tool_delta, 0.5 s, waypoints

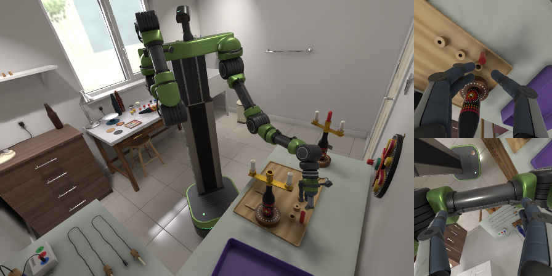R -241 214 902, 0 100 0, 28 0 -96, 126, tips 0 -75 146, 12 74 147, -12 74 147. L 342 750 570, 0 100 1, -15 1 -99, 28, tips 0 23 145, 12 -22 147, -12 -22 147. Base. Camera 1662, -7 53 85, 99 13 0

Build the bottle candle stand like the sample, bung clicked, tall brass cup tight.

R500500500500500500500 L499501594499500502500t500499500i500499500m500499500 B500500500
